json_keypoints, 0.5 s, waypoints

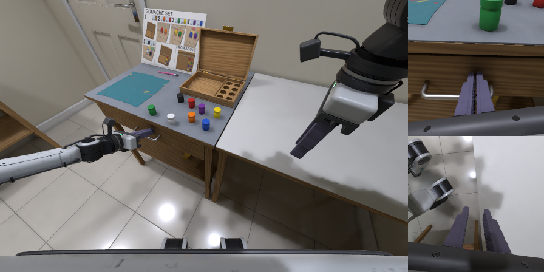R 339 -231 898, 0 0 -100, 76 -64 0, 29. L 591 256 675, 77 -39 -51, -37 -92 16, 4. Base. Head 0 50. Camera 147 0 1169, 64 0 -77, 0 -100 0
{"right": {"points": [339.3, -230.8, 1017.8, 320.8, -215.4, 897.7, 358.1, -246.8, 897.9]}, "left": {"points": [498.8, 303.5, 735.8, 586.4, 245.5, 676.8, 595.1, 267.3, 673.0]}, "base": [0.0, 0.0, 0.000], "head": [0.000, 0.873]}

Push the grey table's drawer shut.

{"right": {"points": [339.5, -230.9, 1017.5, 321.0, -215.5, 897.5, 358.3, -246.9, 897.6]}, "left": {"points": [511.1, 297.6, 738.0, 599.1, 238.7, 679.9, 608.8, 263.5, 675.7]}, "base": [-0.1, 0.1, 0.001]}
